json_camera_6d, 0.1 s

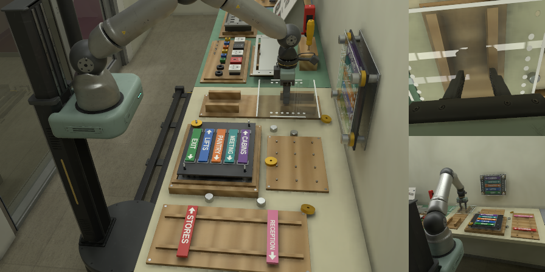R 288 -140 1413, 8 81 59, -14 59 -79, 45. Base. Camera 786, -7 -81 -59
{"arm": {"position": [0.288, -0.140, 1.413], "rotation": [0.987, 0.017, -0.159, -0.138, 0.591, -0.795], "gripper": 0.045}, "base": [0.000, 0.000, 0.000]}

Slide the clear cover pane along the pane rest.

{"arm": {"position": [0.286, -0.138, 1.414], "rotation": [0.988, 0.023, -0.154, -0.138, 0.589, -0.796], "gripper": 0.046}, "base": [0.000, 0.000, 0.000]}
